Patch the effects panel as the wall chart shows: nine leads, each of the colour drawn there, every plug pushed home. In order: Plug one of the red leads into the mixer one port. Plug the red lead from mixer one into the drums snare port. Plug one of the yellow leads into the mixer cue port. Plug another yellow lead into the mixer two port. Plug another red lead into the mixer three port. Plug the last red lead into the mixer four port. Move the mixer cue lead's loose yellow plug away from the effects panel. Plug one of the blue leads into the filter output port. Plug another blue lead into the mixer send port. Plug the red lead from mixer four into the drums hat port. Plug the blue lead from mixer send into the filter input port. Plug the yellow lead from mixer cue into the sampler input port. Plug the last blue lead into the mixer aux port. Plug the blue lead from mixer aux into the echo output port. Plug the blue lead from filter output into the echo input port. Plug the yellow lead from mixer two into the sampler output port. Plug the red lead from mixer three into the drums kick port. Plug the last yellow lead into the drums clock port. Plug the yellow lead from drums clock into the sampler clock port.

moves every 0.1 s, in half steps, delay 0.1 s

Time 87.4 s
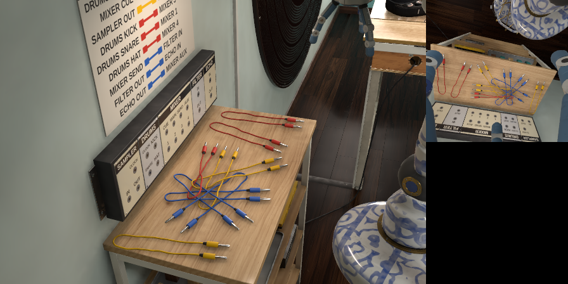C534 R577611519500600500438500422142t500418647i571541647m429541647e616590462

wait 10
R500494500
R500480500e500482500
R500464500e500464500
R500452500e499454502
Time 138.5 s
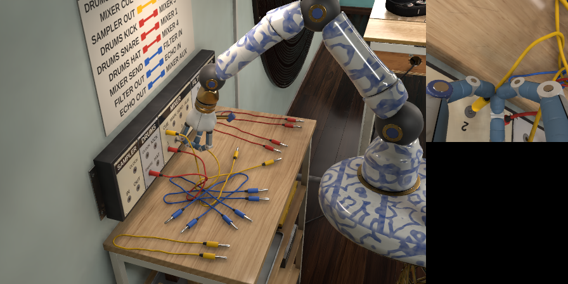C534 R476702545472595511475504403001t500488633i507504632m496503633e559597527

R475502511t500505497i493496496m506496495
R472500512i493495495m507495494
R472502512t500506497i492495495m508494494
R474500508501500503500t500507496i491495494m509494493
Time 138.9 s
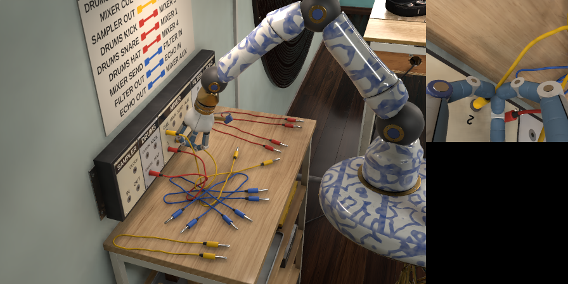C534 R472702547466593514475505403000t500489632i507504632m496504632e558597527

R477500508
R477500508
Ri490494494m508493493
hold
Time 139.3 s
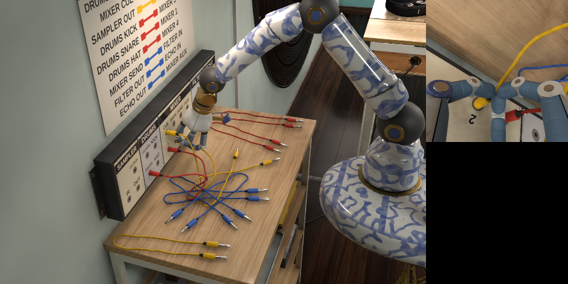C534 R471702547465593514475505403000t500489632i507504632m497504632e558598527

hold
R489500503t500505497i491495495m506494494
R496500500t500501498i498499497m499498497
R498502499t500495500i505503500m491503500
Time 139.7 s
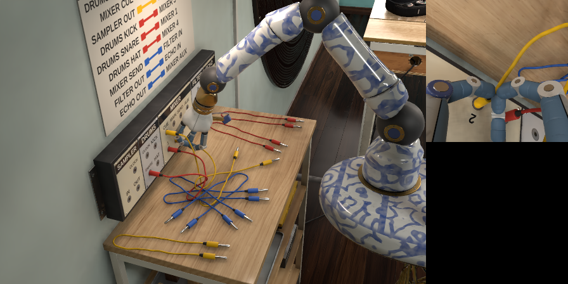C534 R471702547465592514475505403001t500489632i507504632m497504632e558597527

R500500500t500494501i508505501m488505501
R503492499t500494501i508505502m488505501
R509486496t500497501i507504502m492504501
R511480493t500499500i502501501m494503501
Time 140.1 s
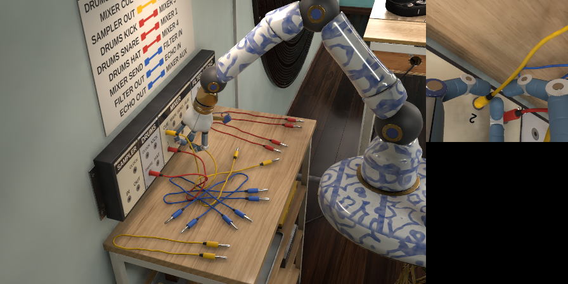C534 R471701547464592514475505403018t500482632i515509632m486507632e559597527

R514478492498500499500m496504501
R525472489499506497500
R537468487501516498500m498505501
R548472488500538496500m501501500
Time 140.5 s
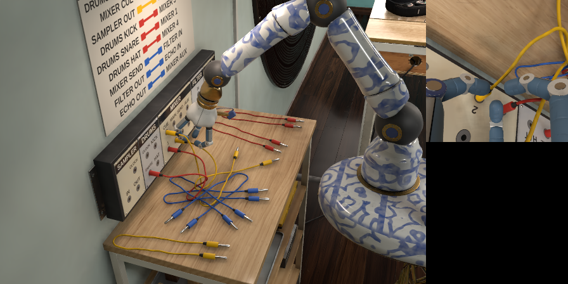C534 R475696546466593514471504404023t500482632i516509633m482510633e562593525

R554478494497558494500m503499500
R554484498495578493500m503498500
R556486502493592492500
R556490507492600493500
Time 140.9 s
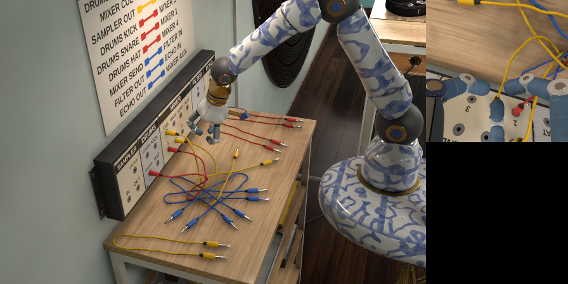C534 R487692545477594525433503426021t500482632i516509633m484510633e566588515

R556492511491600495500
R556494516491600495500
R555496517489600496500
R555498520489600499500
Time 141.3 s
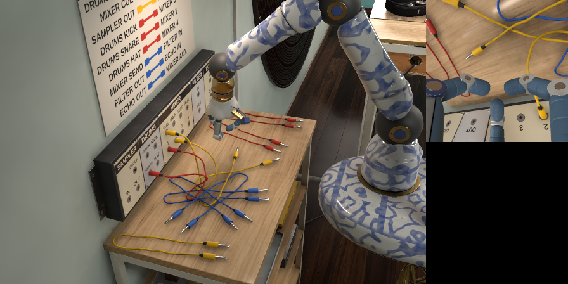C534 R499690547499596526401502488020t500482632i516509633m484509633e566587510

R554498522490600501500
R555498524491600504500
R554500526493600505500
R555500529493600505500
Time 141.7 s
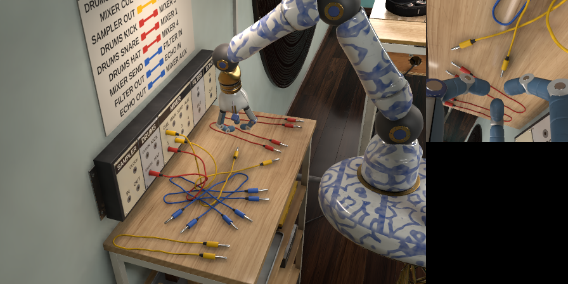C534 R511690552512598515417501556020t500482632i516509633m484509633e566587511

R554500531494598506500
R553502532497598510500
R552502530499598511500
R551502531500598509500
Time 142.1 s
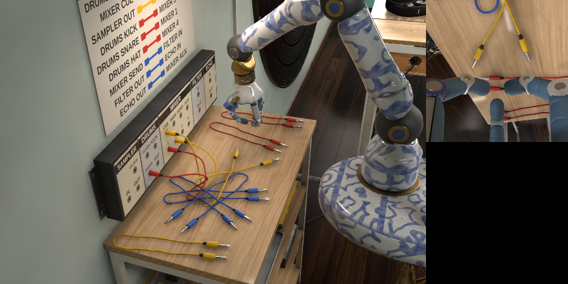C534 R522691558512599502474501597020t500482632i516509633m484509633e569586514

R552504534502598508500
R550506533502598508500
R547506534505596507500
R542508531506588506500
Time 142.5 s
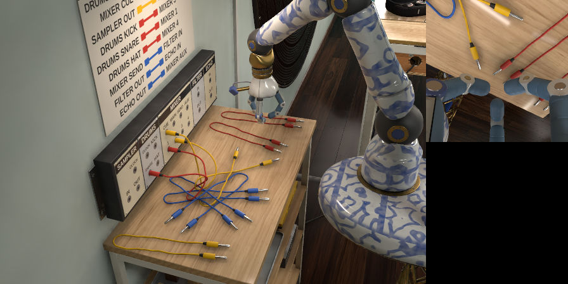C534 R532692564504600497543501590020t500482632i516509633m484509633e573584515

R532510525506576506500
R521510516505554503500
R511508509504534500500
R503506502503516499500
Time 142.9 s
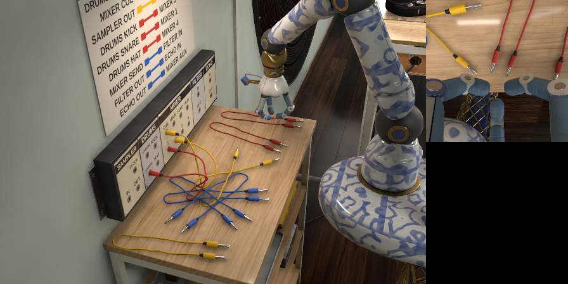C534 R538694569500600499581500559020t500482632i516509633m484509633e574584515

R500502500
hold
hold
R496512502500494500500
R490526506500486500500
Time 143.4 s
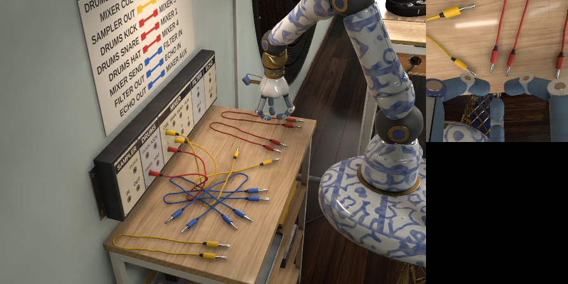C534 R538694569500600500583500556020t500482632i516509633m484509633e574584515

R482546511500474500500
R476562514500464500500
R475572516499456502500
R476574514499454502500
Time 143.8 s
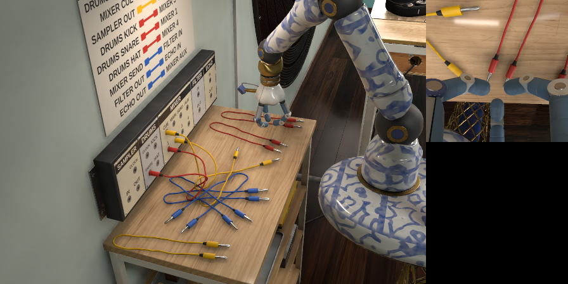C534 R534703571501600500573500569020t500482632i516509633m484509633e568588519

R480570511502462501500
R482564511502474501500
R489554507
R494544503501496503500
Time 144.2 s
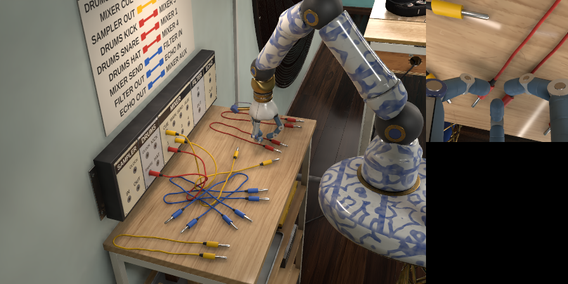C534 R530718574501600500552500586020t500482632i516509633m484509633e560596527

R497528501
R499516502
R500508500500500500500
hold
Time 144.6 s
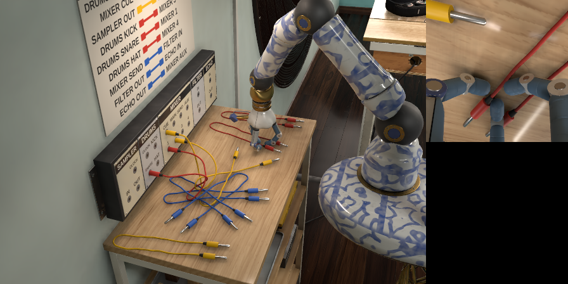C534 R529725575500600500550500586020t500482632i516509633m484509633e557600530

hold
hold
hold
R500502500t500503500i497498500m503498500
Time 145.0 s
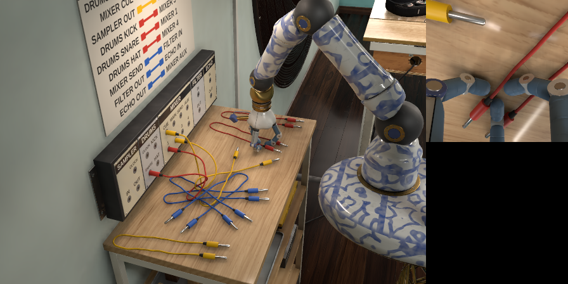C534 R529725575500600500550500586020t500482632i516509633m485509633e557600530

Rt500504500i496497500m504497500
Rt500504500i496497500m504497500
Rt500504500i496498500m504498500
Rt500504500i496498500m504498500
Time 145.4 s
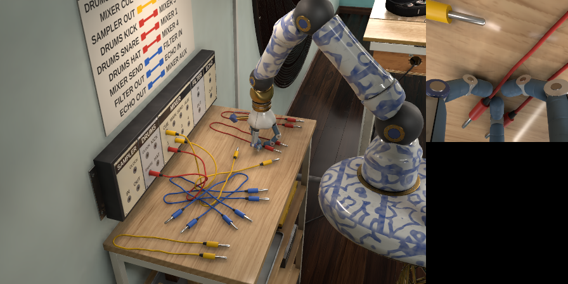C534 R529725575500600500550500587012t500486632i512507632m488507632e557600530

Rt500504500i496498500m504498500
Rt500504500i496497500m504497500
R500500500t500505500i496497500m504497500
R500496500t500500499i495497500m505497500
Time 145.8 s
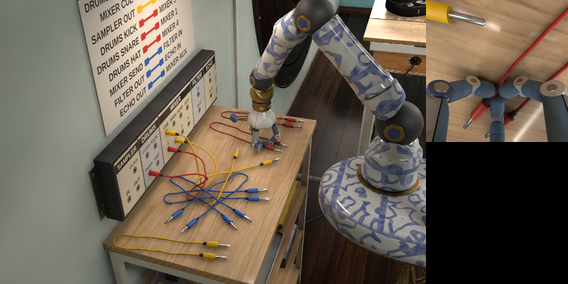C534 R529725575500600500550500587006t500489633i509506633m491506633e557600530

R500488500t500500499i499499499m505496499
R500474500m506496498
R501462498m506496498
R500464500t500503498i497498498m503498497
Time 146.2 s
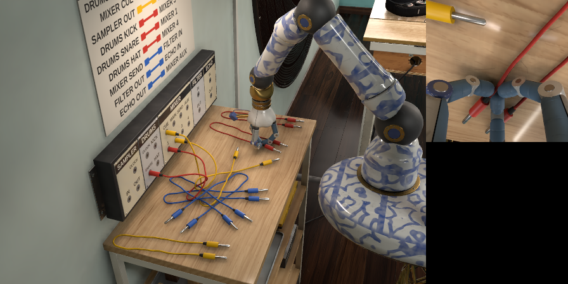C534 R529722575500600500550500586004t500487634i508505634m494504634e558599529

R500472500t500505497i494496496m505497495
Rm505497495
R500494500
hold
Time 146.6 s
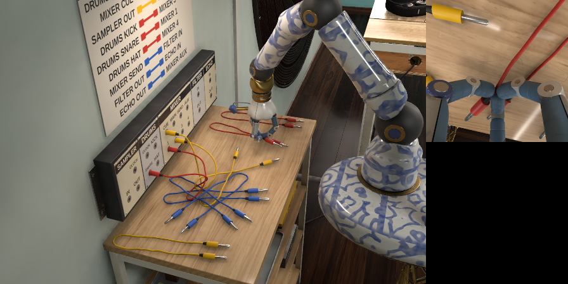C534 R529716575500600500550500586001t500488633i507504633m496504633e560596527

hold
hold
hold
hold
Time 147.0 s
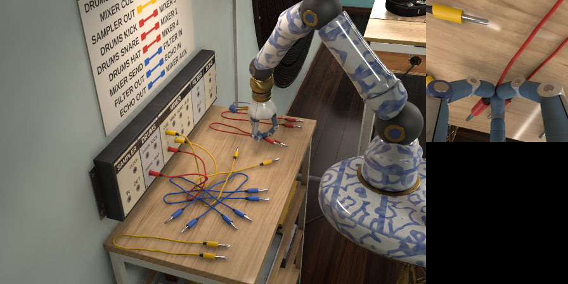C534 R529716575500600500550500586001t500488633i507504633m496504633e560596527

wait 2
R496498500500498500500
R488494500500492500500
R477490501498474499500
R468486500498454499500
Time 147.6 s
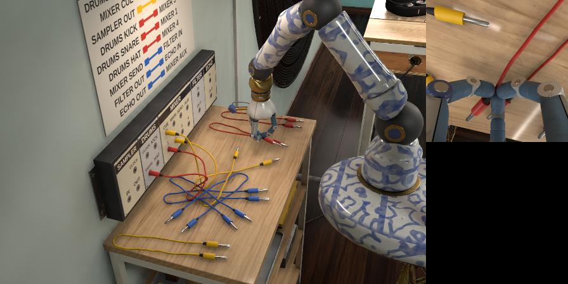C534 R528716575500600500548500588001t500488633i507504633m496504633e560596527

R462480494499432497500i495497497
R460478486499414497500t500505497i494496496m506495495
R461476480500404496500t500506496i493496495m506495494
R462476478500400496500i492495494m507494493
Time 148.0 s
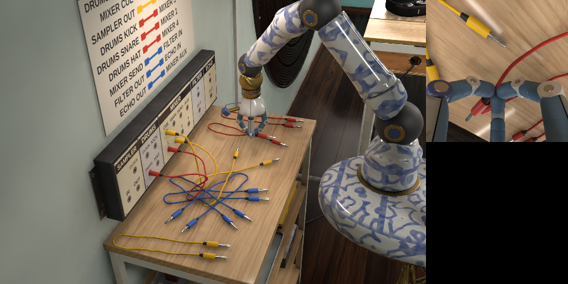C534 R520712573502600500504500600001t500488633i507504633m496504633e560596527

R465476473500398496500t500507496i491495494m508494493
R467478470500398496500t500508495i490495493m509494492
R468478468502398497500
R470478467502398497500
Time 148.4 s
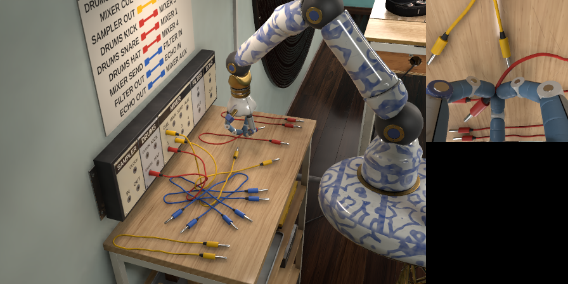C534 R513707568504600503437500577000t500489633i507504632m496503633e561595526

R472478464503400499500
R472478464503400499500
R472482464504398500500
R472484464504398500500
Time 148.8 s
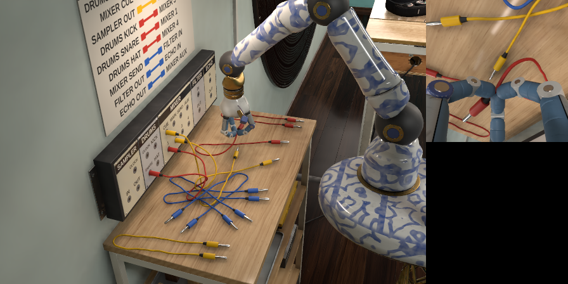C534 R507703561502600508401500516000t500489633i507504632m496503633e564592525

R471484465504398500500
R465488469503398502500
R460496482502400504500
R458502492502404504500
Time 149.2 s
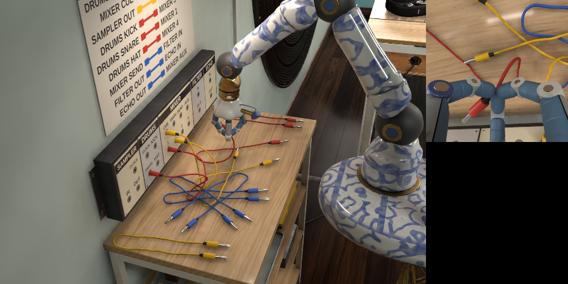C534 R501700554494599510417501445000t500489633i507504632m496503633e567591525

R461506503502418504500
R468508507502436504500
R477506508501460503500
R487504506499478502500
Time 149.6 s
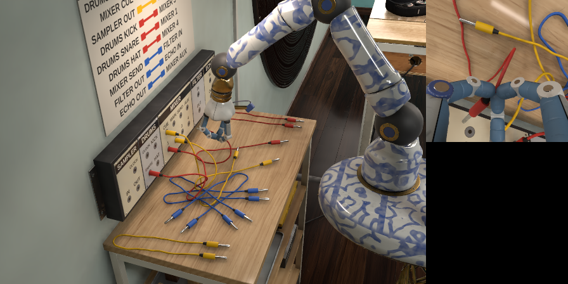C534 R492701553487599506462501408000t500489633i507504632m496503633e566594532

R495502502t500506496i492495494m508495493
Rt500504498i495497497m505496496
R500500500502500501500i496497497m504497496
hold
